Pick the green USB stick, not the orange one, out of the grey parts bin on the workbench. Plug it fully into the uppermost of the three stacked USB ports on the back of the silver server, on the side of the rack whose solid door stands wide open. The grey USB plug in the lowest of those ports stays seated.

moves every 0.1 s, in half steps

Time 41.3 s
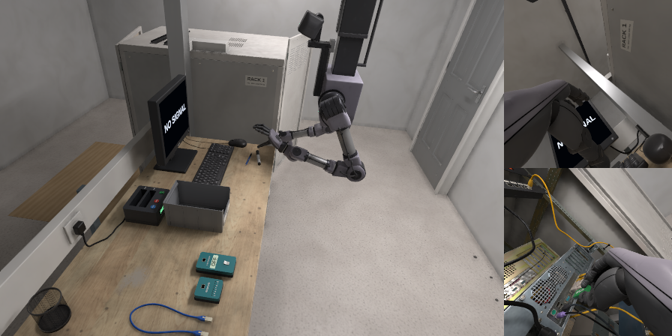C535 R536759749402510519519494598007t515535625i521556624m505558625r488543556l472540551e642712696 L520691606407525527519596478096t515512623i526395624m505394625r484394622l460398603e643705554

R499500498
hold
hold
hold
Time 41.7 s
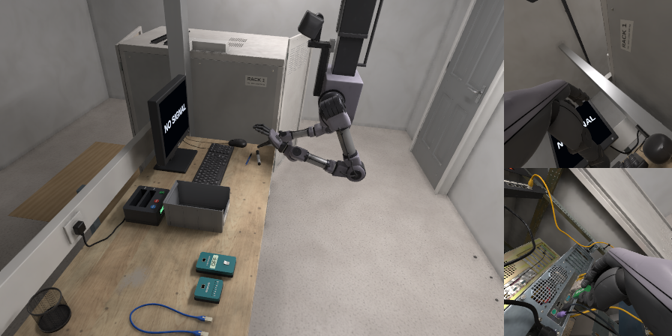C535 R536759748402510519519494598007t515535625i521556624m505558625r488543556l472540551e642712696 L520691606407525527519596478096t515512623i526395624m505394625r484394622l460398603e643705554

R472502505
R446504510
R434502512502500499500
R440502510
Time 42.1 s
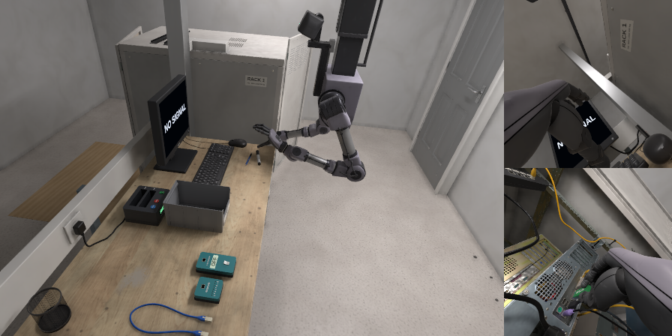C535 R525759750402509519519493598007t515535625i521556624m505558625r488543556l472540551e633714697 L520691606407525527519596478096t515512623i526395624m505394625r484394622l460398603e644705554

R458502506
R472502505
R480502505
R480500503
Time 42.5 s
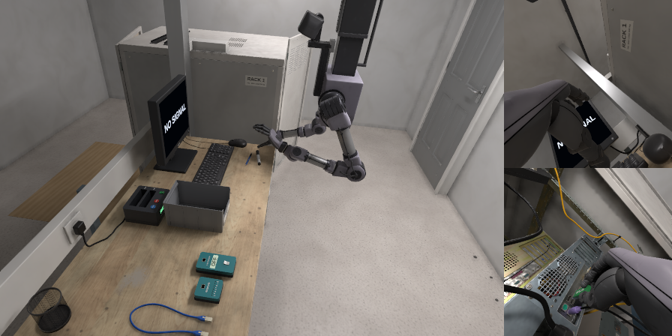C535 R519760751402510519519493598007t515535625i521556624m505558625r488543556l472540551e625715697 L520691606407525527519596479096t515512623i526395624m505394625r484394622l460398603e644705554

hold
R496500499
hold
hold
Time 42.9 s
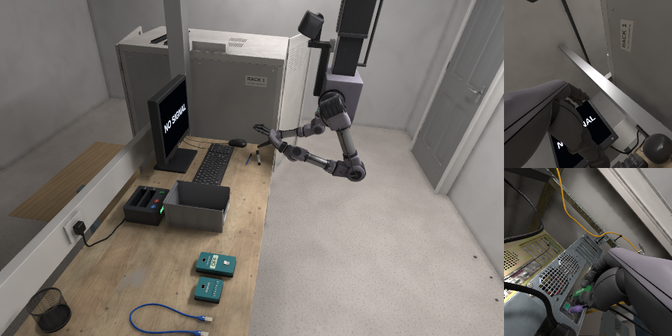C535 R518760751402510519519493598007t515535625i521556624m505558625r488543556l472540551e624715697 L520691606407525527519596478096t515512623i526395624m505394625r484394622l460398603e643705554

R493500504
R486500507
R484500508
R489500504
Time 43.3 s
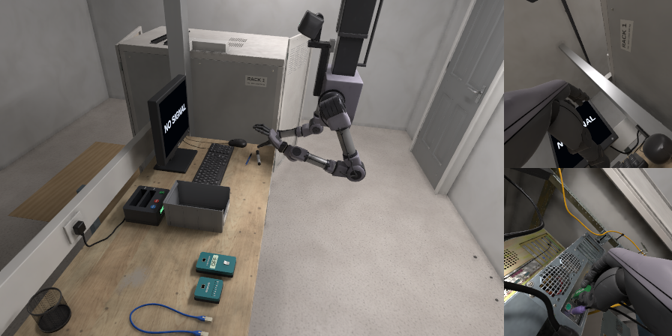C535 R515760752402510519519493598007t515535625i521556624m505558625r488543556l472540551e621715697 L520691606407525527519596478096t515512623i526395624m505394625r484394622l460398603e643705554

R495500498
R494498496
R494498496
R494498496
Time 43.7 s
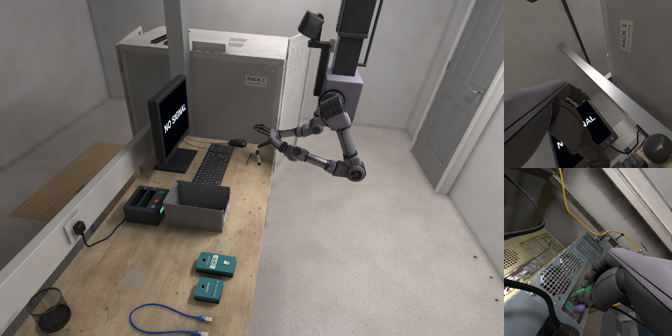C535 R515760752402510519519493598007t515535625i521556624m505558625r488543556l472540551e621715697 L520691606407525527519596478096t515512623i526395624m505394625r484394622l460398603e643705554

R494498494
R494498494
R495498498
R494498502
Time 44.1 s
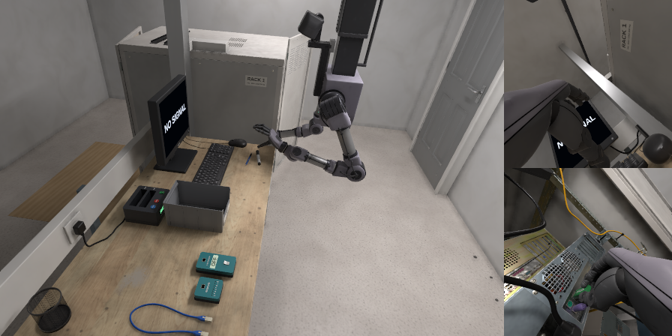C535 R515760751402510520519493598007t515535625i521556624m505558625r488543556l472540551e621715696 L520691606407525527519596478096t515512623i526395624m505394625r484394622l460398603e643705554

R496500506
R496500506
R497498503
R497498503
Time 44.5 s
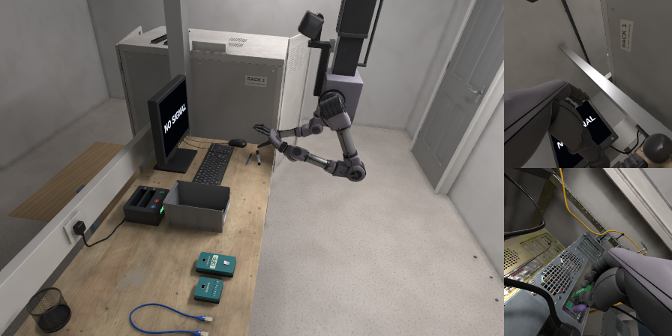C535 R515760752402510519519493598007t515535625i521556624m505558625r488543556l472540551e621715697 L520691606407525527519596478096t515512623i526395624m505394625r484394622l460398603e643705554

hold
hold
R494498500
R490498501
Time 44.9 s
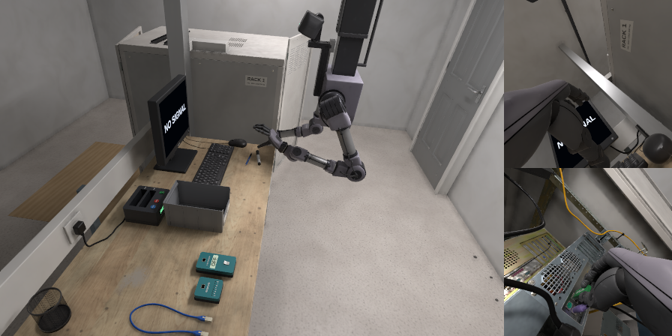C535 R514760752402510519519493598007t515535625i521556624m505558625r488543556l472540551e621715697 L520691606407525527519596478096t515512623i526395624m505394625r484394622l460398603e643705554

R488498502
R488496502
R488496502t502521492i500498499
hold
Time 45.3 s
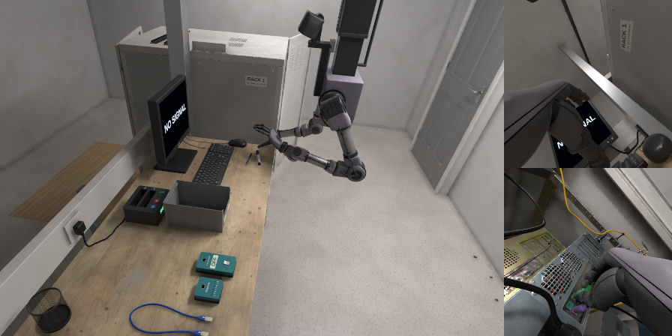C535 R514760752402510519519493598007t515535625i521556624m505558625r488543556l472540551e620715697 L520691606407525527520596478096t515512623i526395624m505394625r484394622l460398603e643705554

hold
R485496501t502528488i500493498m500480489
R481496500t502529487i500492497
R479496501m500479488
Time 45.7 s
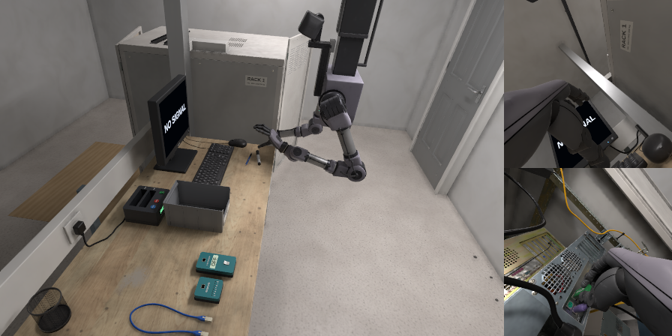C535 R514760752402510519519493598006t515536624i521557624m505558625r488543556l472540551e619715697 L521691606407525527520596478096t515512623i526395624m505394625r484394622l460398603e643705554

R477494500
R473494501
R470492500
R472492499t504531486i499487495m500484493
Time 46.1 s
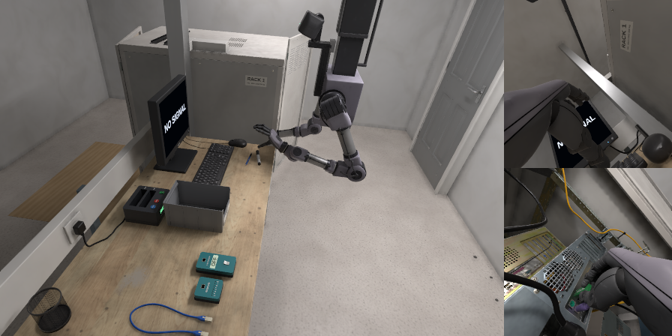C535 R512760752403510520519493598006t515537624i521557624m505558625r488543556l472540551e618715697 L521691606407525527520596478096t515512623i526395624m505394625r484394622l460398603e643705554

R474492498
hold
R473492501
hold
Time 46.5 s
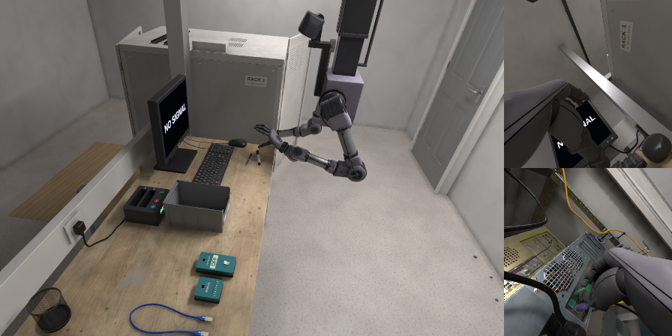C535 R512760752403511520519493598006t516537624i521557625m505559625r488543556l472540551e617715696 L521692606407525527520596478096t515512623i526395624m505394625r484394622l460398603e643705554

hold
R472492499
hold
R470492498
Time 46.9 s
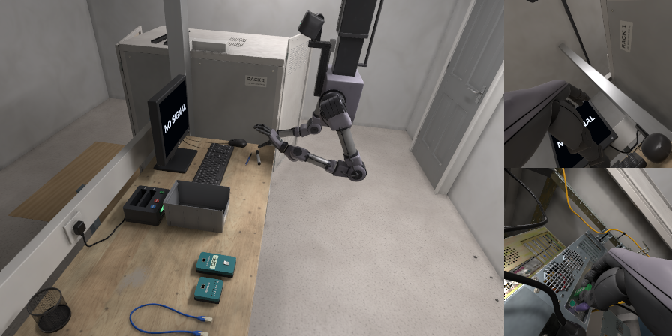C535 R512760752403511520519493598006t516537624i521558625m505559625r488543556l472540551e617715696 L521692606407525527520596478096t515512623i526395624m505394625r484394622l460398603e643705554

R472492499
R478494499
R487496498
R494498500
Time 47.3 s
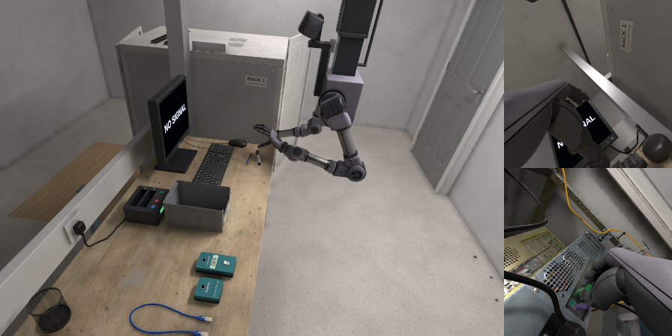C535 R512760751403510520519493598006t516538624i521558625m505559626r488543556l472540551e618715696 L520691606407525527520596479096t515512623i526395624m505394625r484394622l460398603e643705554

R500498500
hold
R497500499
hold
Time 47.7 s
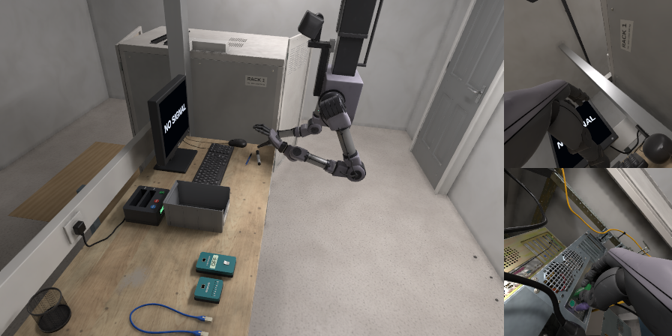C535 R512760752402510519519493598006t516538624i521558625m505559626r488543556l472540551e619715696 L520691606407525527519596478096t515512623i526395624m505394625r484394622l460398603e643705554

hold
R499500498t502525489i499489496m500485493
R502500499t501520492i499492497m500487495
Rt501513495i500495498m500490496l500500499
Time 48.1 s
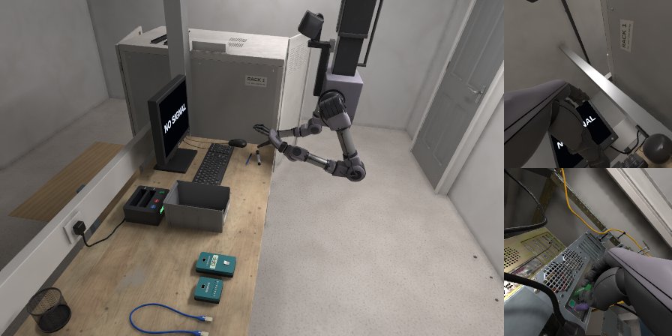C535 R513760751402510519519493598006t516537624i521558625m505560626r488543556l472540551e619715696 L520691606407525527519596478096t515512623i526395624m505394625r484394622l460398603e643705554

R504500499t501511496m500491496
Ri500496499m500491497
Rt500511497
Rt500512496
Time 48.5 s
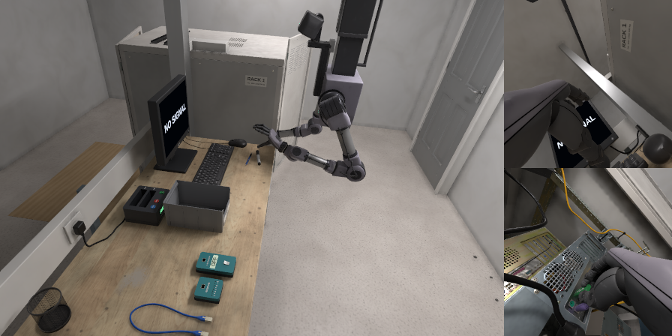C535 R513760752402510519519493598007t516536624i521558625m505560626r488543556l472540550e619715696 L520691606407525527519596479096t515512623i526395624m505394625r484394622l460398603e643705554

Rt500513496i500495498m500490496l500500501
hold
Rt500507497i500499499m500495497r500499502l500499502
Rt500496499i501507500m500504498r500499505l501498505
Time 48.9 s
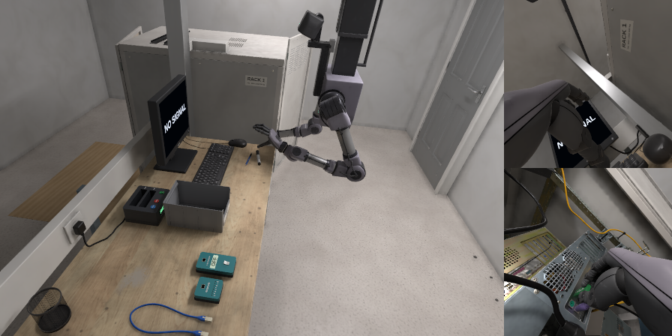C535 R513760752402510519519493598008t516536624i521558625m505560626r488542557l472540552e619715696 L520691606407525527519596479096t515512623i526395624m505394625r484394622l460398603e643705554

Rt499488500i501512501m500510499r500497509l500499506
Rt499487500i501512500m500510499l501498507
Ri501510501m500508500r500499505
Rt500496500i500503500m500503500r500500502
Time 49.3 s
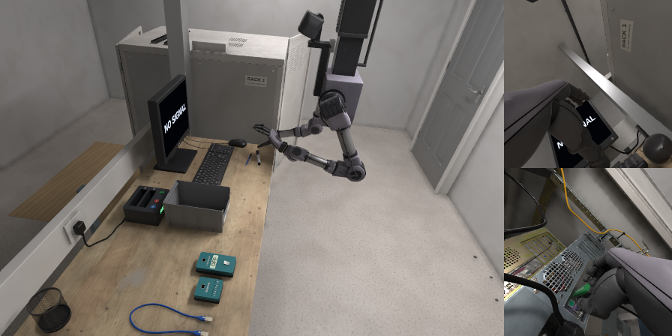C535 R513760751402510519519493598032t515524624i523571625m505571625r489540565l473537559e619715696 L520691606407525527519596478096t515512623i526395624m505394625r484394622l460398603e643705554

hold
Rm500499500r500500501
R508500499i500499500
R518500498
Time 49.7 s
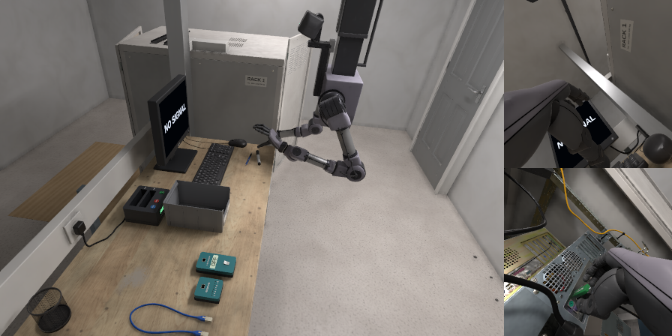C535 R514760751402510519519493598032t515523624i523571625m505570625r489540566l473537559e620715696 L520691606407525527519596478096t515512623i526395624m505394625r484394622l460398603e643705554

R540500495
R561498492
R580498492
R589494495
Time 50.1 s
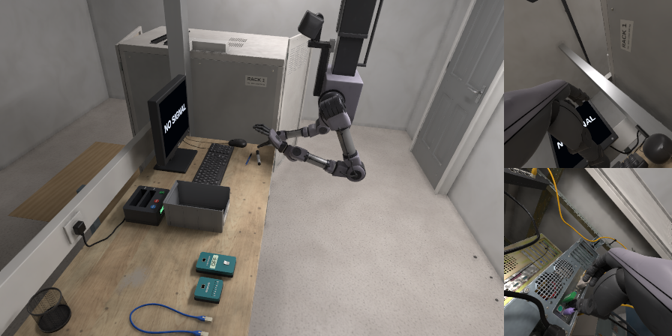C535 R528760750402510519519493598032t515523624i523570625m505570625r489540566l473537559e632714696 L520691606407525527519596478096t515512623i526395624m505394625r484394622l460398603e643705554

R600490495
R607488497
R609488499
R607486497
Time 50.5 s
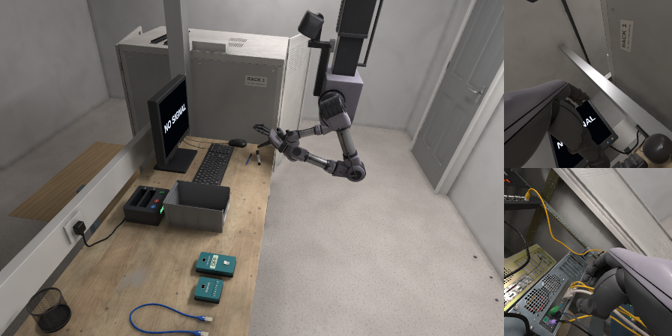C535 R552757749402510519519493598032t515523624i523570625m505570625r489540566l473537559e653708698 L520691606407525527519596478096t515512623i526395624m505394625r484394622l460398603e643705554

R607486497
R601488497
R563492500
R519498500
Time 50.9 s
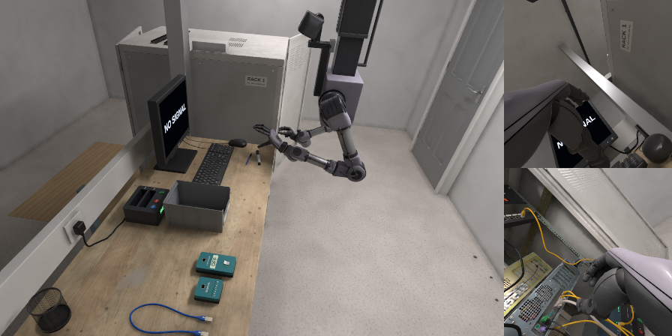C535 R569755749402510519518493598032t515523624i523570625m505570625r489540566l473537559e667699700 L520691606407525527520596478096t515512623i526395624m505394625r484394622l460398603e643705554

hold
hold
hold
hold
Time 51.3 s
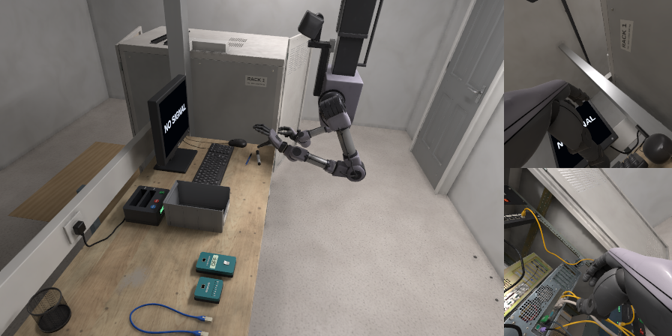C535 R568755749402510519519493598032t515523624i523570625m505570625r489540566l473537559e667700700 L520691606407525527519596478096t515512623i526395624m505394625r484394622l460398603e643705554

hold
hold
hold
hold
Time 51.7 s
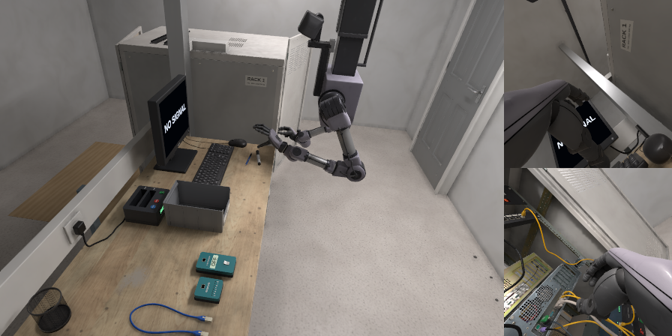C535 R568755749402510519519493598032t515523624i523570625m505570625r489540566l473537559e667700700 L520691606407525527519596478096t515512623i526395624m505394625r484394622l460398603e643705554

hold
hold
hold
hold
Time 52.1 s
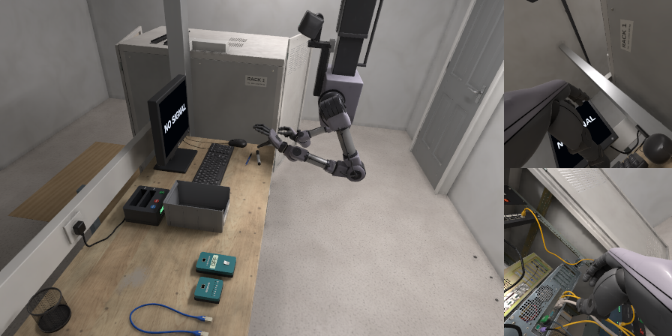C535 R568755749402510519519493598032t515523624i523570625m505570625r489540566l473537559e667700700 L520691606407525527519596478096t515512623i526395624m505394625r484394622l460398603e643705554

hold
hold
hold
hold
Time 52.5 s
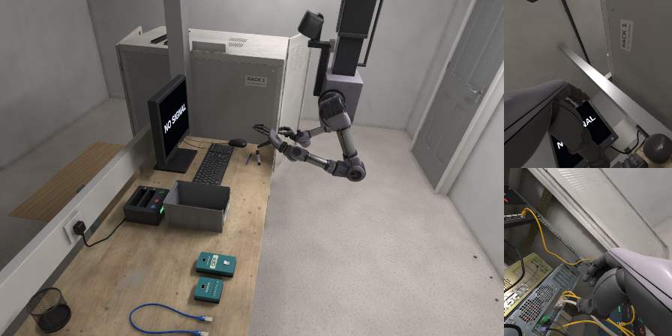C535 R568755749402510519519493598032t515523624i523570625m505570625r489540566l473537559e667700700 L520691606407525527519596478096t515512623i526395624m505394625r484394622l460398603e643705554

done
